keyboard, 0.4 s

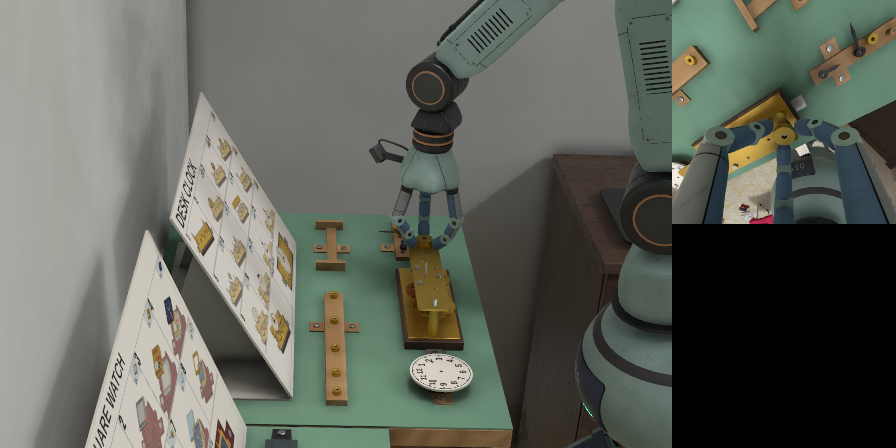R 166 804 1507, 0 100 -1, 88 0 48, 28, tips 0 -22 146, 19 11 146, -19 11 147. Base. Camera 1687, 2 46 89, 100 -4 0

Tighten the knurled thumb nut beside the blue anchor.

> q51 z8 index 1 0 0 middle -2 1 0
